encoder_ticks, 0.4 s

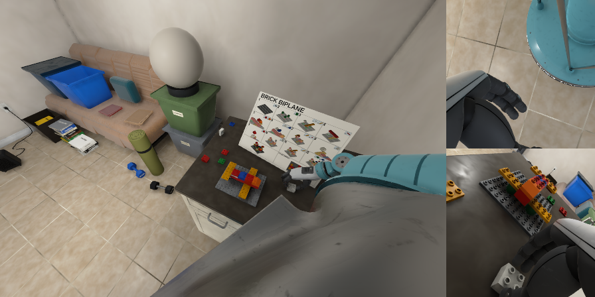R joints -46 27 43 107 82 -66 -69, 170 -468 939, 0 0 -100, 84 54 0, 32, tips 15 24 124, 21 70 125, 4 72 125. L joints -17 5 -4 29 0 -17 5, -75 280 593, -69 6 -72, -73 -3 69, 52, tips 15 -13 124, 21 -80 125, 4 -80 125. Torso joints 479. Base. Head -34 49. Camera 88 -44 1533, 55 -37 -75, -57 -82 0
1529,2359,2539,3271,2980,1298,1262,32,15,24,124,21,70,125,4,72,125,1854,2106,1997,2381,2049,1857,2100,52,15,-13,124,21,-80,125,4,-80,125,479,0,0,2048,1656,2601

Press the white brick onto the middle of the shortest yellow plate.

1536,2358,2530,3257,2977,1303,1252,11,18,56,113,20,49,118,4,61,122,1853,2106,1997,2382,2048,1856,2101,52,15,-13,124,21,-80,125,4,-81,125,479,0,0,2048,1656,2601
